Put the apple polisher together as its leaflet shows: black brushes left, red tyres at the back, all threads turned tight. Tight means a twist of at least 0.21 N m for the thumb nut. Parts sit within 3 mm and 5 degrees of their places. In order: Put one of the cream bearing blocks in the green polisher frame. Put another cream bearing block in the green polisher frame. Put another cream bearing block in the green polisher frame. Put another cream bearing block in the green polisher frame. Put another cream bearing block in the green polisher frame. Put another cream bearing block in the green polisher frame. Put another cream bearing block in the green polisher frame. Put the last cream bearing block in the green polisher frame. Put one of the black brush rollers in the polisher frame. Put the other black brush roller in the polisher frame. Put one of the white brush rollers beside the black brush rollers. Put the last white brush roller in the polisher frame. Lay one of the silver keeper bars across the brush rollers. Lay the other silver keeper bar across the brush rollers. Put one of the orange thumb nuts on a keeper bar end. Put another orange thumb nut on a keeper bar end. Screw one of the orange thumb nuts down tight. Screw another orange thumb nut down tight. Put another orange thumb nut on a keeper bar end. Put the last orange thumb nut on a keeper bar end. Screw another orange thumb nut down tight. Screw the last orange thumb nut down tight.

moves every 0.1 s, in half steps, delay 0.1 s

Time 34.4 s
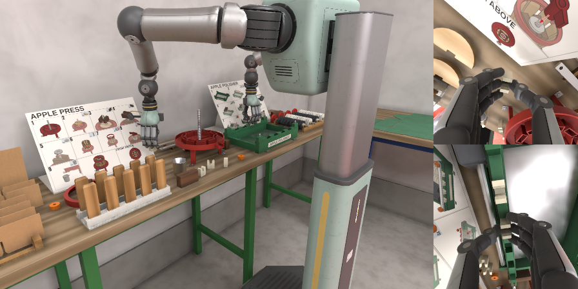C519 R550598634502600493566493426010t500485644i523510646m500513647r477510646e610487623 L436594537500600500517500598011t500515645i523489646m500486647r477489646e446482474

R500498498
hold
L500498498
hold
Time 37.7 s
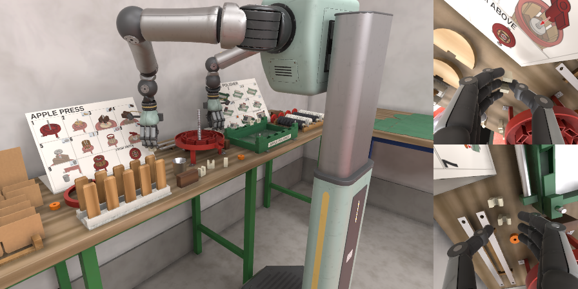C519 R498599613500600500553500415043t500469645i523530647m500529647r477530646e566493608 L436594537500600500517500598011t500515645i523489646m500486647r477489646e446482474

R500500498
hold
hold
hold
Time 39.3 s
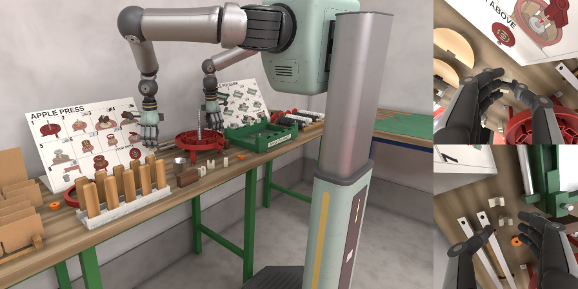C519 R498601614508600505553500416043t500469645i523530647m500530647r477530646e555497598 L436594537500600500517500598011t500515645i523489646m500486647r477489646e446482474

R498530496512500483500t500506500i500495500m500494500r500495500
R502528498t500509500i500491500r500492500
R506520501502500498500t500505500i500495500m500494500r500494500
R508512503t500505500i500495500m500494500r500495500
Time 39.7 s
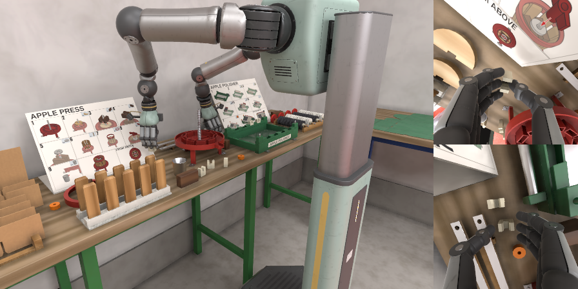C519 R497608613519597512554500416032t500474645i523524647m500525647r477524646e547503587 L436594536500600500517500598011t500515645i523489646m500486647r477489646e446482474

R504506498t500502500i500499500m500498500r500499500
Rt500504499i500498500m500498499r500499500
Rt500506498i500498499r500498499
R506498499m500497499
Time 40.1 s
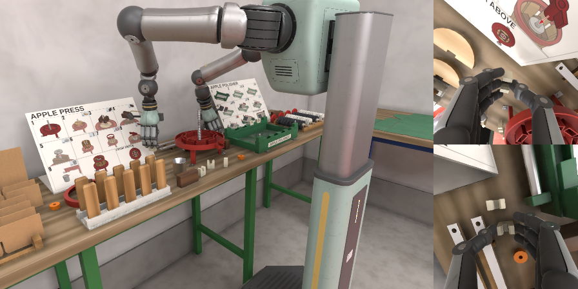C519 R497609614519597512554500416028t500477645i523521647m500522647r477522646e546504586 L436594537500600500517500598011t500515645i523489646m500486647r477489646e446482474

Ri500498500m500496499
Ri500498500m500495499r500499500
hold
hold
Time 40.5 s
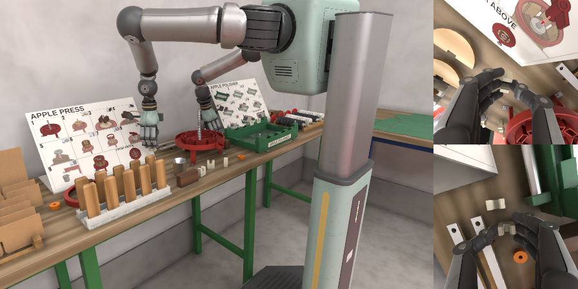C519 R497609614519597512554500416027t500479644i523519646m500523647r477520646e546504586 L436594537500600500517500598011t500515645i523489646m500486647r477489646e446482474

hold
Rm500494499
hold
R506498497
hold
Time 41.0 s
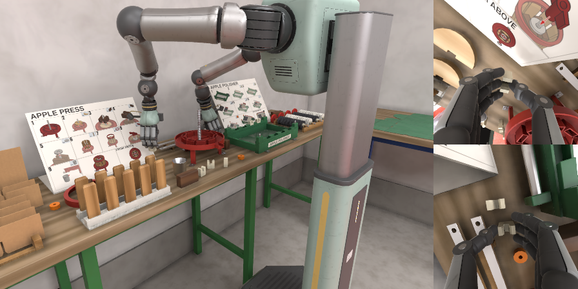C519 R497609614519597512554500416026t500479644i523518646m500523647r477520646e546504586 L436594537500600500517500598011t500515645i523489646m500486647r477489646e446482474

hold
Lt500495498i500502499r500501500
hold
R506492499
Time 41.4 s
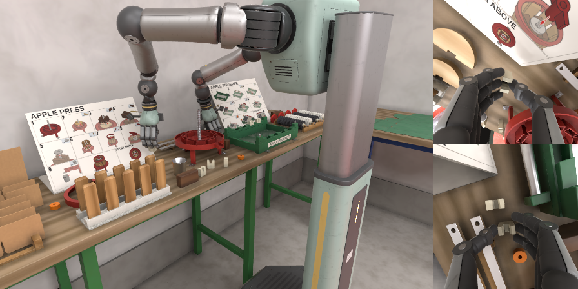C519 R497609613519597512554500416026t500479644i523518646m500523647r477520646e547504587 L436594537500600500517500598011t500514645i523489646m500486647r477490646e446482474

R508482499500502500500
R516468504500510500500
R530452505500522500500
R547444511500538502500e536458554
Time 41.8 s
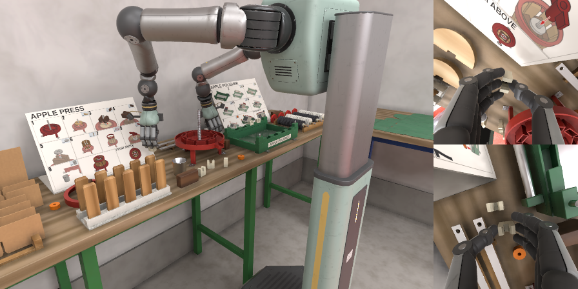C519 R499605614520597511549500413026t500479644i523518646m500523647r477520646e548501589 L436594537500600500517500598011t500514645i523489646m500486647r477490646e446482474

R565444515500556500500e546450555
R578450519500570500500e556446556
R586462519500578500500e564454557
R592470522498584500500e578466557
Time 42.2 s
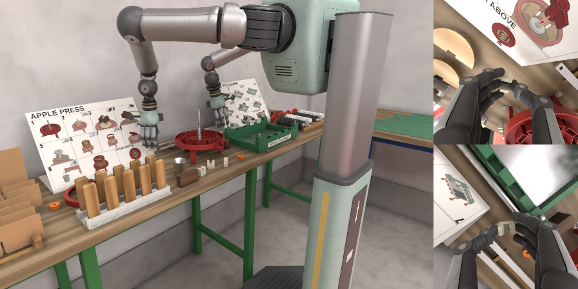C519 R512594617522598503508501400026t500479644i523518646m500523647r477520646e559490603 L436594537500600500517500598011t500514645i523489646m500486647r477490646e446482474

R596476522498588500500e591476556
R590484522500580500500
R580490519500572500500
R565494515498558500500e568496525
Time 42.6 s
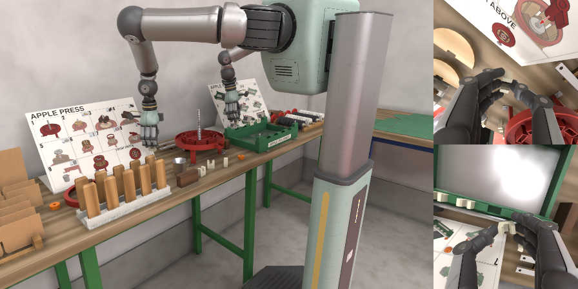C519 R533589623518598488443500418026t500479644i523518646m500523647r477520646e585484618 L436594537500600500517500598011t500514645i523489646m500486647r477490646e446482474

R541496508498538500500e539490514
R522496502500520500500
hold
hold
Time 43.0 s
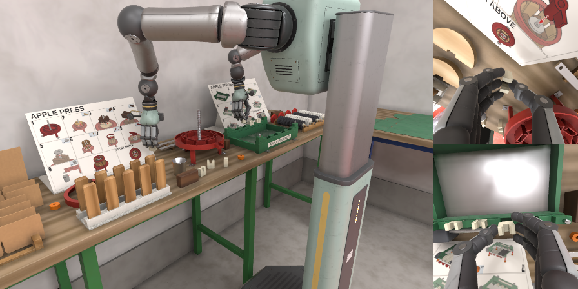C519 R539589624515598484429500430026t500479644i523518646m500523647r477520646e592483620 L436594537500600500517500598011t500514645i523489646m500486647r477490646e446482474

hold
Li500501500m500507498
hold
hold
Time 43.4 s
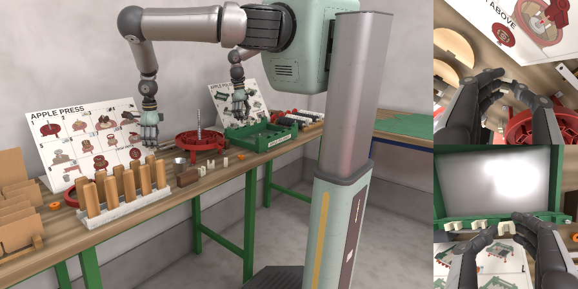C519 R539589624515598484429500429026t500479644i523518646m500523647r477520646e592483620 L436594537500600500517500598011t500514645i523489646m500486647r477490646e446482474

hold
hold
R498498498
hold
hold
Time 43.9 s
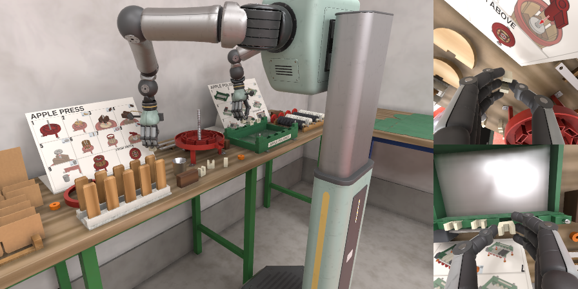C519 R539589624515598484429500429026t500479644i523518646m500523647r477520646e591483620 L436594537500600500517500598011t500514645i523489646m500486647r477490646e446482474

hold
hold
Rt500503500m500493498
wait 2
R502504502493502493500
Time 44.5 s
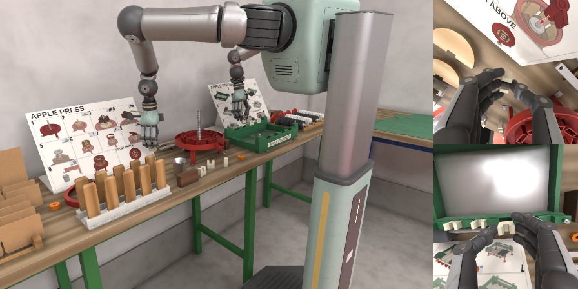C519 R539589624515598484429500429026t500478645i523518646m500522647r477520646e591483620 L436594537500600500517500598011t500514645i523489646m500486647r477490646e446482474

R502508504485504488500
R500510504481504486500
R500512504478506484500e412528462
R500510504479506486500e408528456
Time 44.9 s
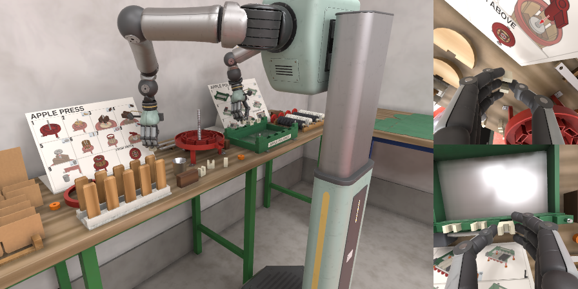C519 R539591625522594475428499431026t500478645i523518646m500522647r477520646e583486617 L436594537500600500517500598011t500514645i523489646m500486647r477490646e446482474

R500506504483504488500e413530450
R500508502489502493500
R500510500496500496500
R502506498
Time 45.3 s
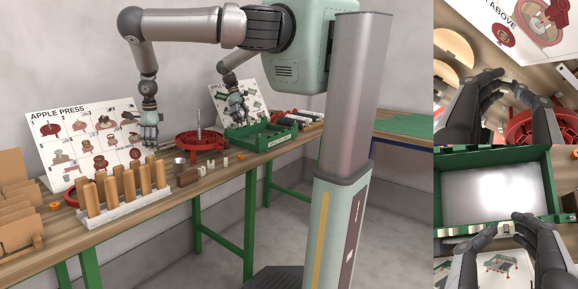C519 R538593626529588462425496434026t500478645i523518646m500522647r477520646e566493608 L436594537500600500517500598011t500514645i523489646m500486647r477490646e446482474

R504506496
R504506500502500502500
R506506499504500504500
R511504493509500509500
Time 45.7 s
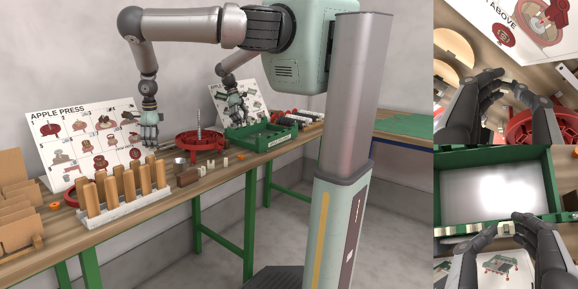C519 R537595626530588463425497434026t500478645i523518646m500522647r477520646e565494607 L436594537500600500517500598011t500514645i523489646m500486647r477490646e446482474

R513504491516500516500
R511504491520500520500
R511504491520500520500
R511504491518500518500
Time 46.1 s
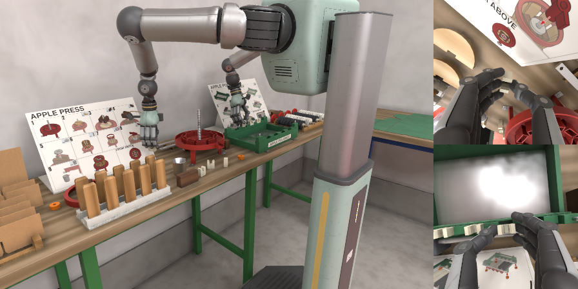C519 R539596625521594472426496433026t500478645i523518646m500522647r477520646e581489617 L436594537500600500517500598011t500514645i523489646m500486647r477490646e446482474

R509506493515500514500
R504504496507500507500
R502502498
hold
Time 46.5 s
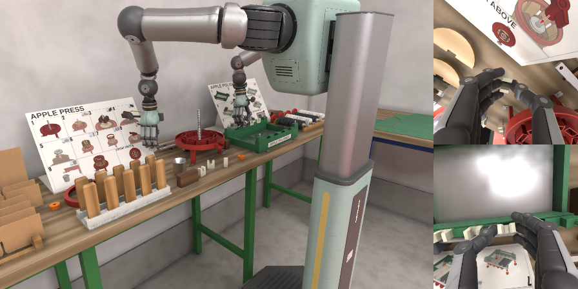C519 R540597624511598482426496433026t500479645i523518646m500522647r477520646e593487621 L436594537500600500517500598011t500514645i523489646m500486647r477490646e446482474

hold
R502500500505500507500 L502498498
R502500498513500511500
R502500498516500516500
